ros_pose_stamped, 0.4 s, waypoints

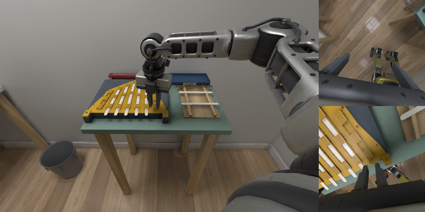R 466 -237 76, -1 2 -100, -72 -69 -1, 18. L 331 270 321, 0 0 -100, 0 -100 0, 110. Base. Head -31 41. Camera 112 -44 416, 64 -39 -66, -52 -85 0
right_pose: {position: {x: 0.4663, y: -0.2365, z: 0.0763}, orientation: {x: -0.920, y: 0.392, z: 0.007, w: 0.006}}
right_gripper: {position: 0.0179}
left_pose: {position: {x: 0.3314, y: 0.2701, z: 0.3209}, orientation: {x: 1.000, y: 0.000, z: 0.000, w: 0.000}}
left_gripper: {position: 0.1100}
base: {forward: 0.0000, left: 0.0000, turn_left: 0.000}
head: {pan: -0.545, tilt: 0.716}

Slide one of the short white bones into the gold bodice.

right_pose: {position: {x: 0.4650, y: -0.2838, z: 0.0759}, orientation: {x: -0.807, y: 0.590, z: 0.006, w: 0.005}}
left_pose: {position: {x: 0.3316, y: 0.2700, z: 0.3209}, orientation: {x: 1.000, y: 0.000, z: 0.000, w: 0.000}}
head: {pan: -0.544, tilt: 0.717}
